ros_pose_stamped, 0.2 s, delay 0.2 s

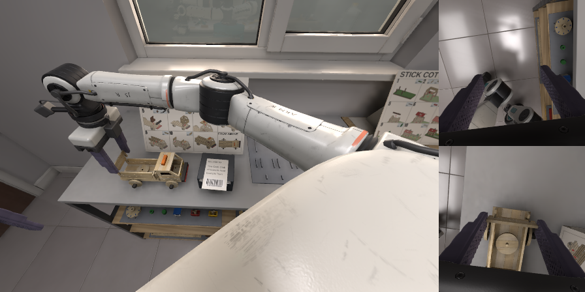R 557 78 104, 8 11 -99, 82 -57 0, 73. L 380 280 147, -1 1 -100, 82 -57 -1, 86. Base. Head -33 49. Camera 135 -43 498, 55 -36 -75, -55 -84 0
right_pose: {position: {x: 0.5570, y: 0.0778, z: 0.1040}, orientation: {x: -0.884, y: -0.463, z: -0.060, w: 0.033}}
right_gripper: {position: 0.0728}
left_pose: {position: {x: 0.3800, y: 0.2798, z: 0.1472}, orientation: {x: -0.887, y: -0.461, z: 0.003, w: 0.006}}
left_gripper: {position: 0.0865}
base: {forward: 0.0000, left: 0.0000, turn_left: 0.000}
head: {pan: -0.578, tilt: 0.850}

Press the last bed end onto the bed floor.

right_pose: {position: {x: 0.5572, y: 0.0786, z: 0.0966}, orientation: {x: -0.884, y: -0.463, z: -0.060, w: 0.033}}
right_gripper: {position: 0.0628}
left_pose: {position: {x: 0.3800, y: 0.2795, z: 0.1471}, orientation: {x: -0.887, y: -0.461, z: 0.003, w: 0.006}}
base: {forward: 0.0000, left: -0.0001, turn_left: 0.000}
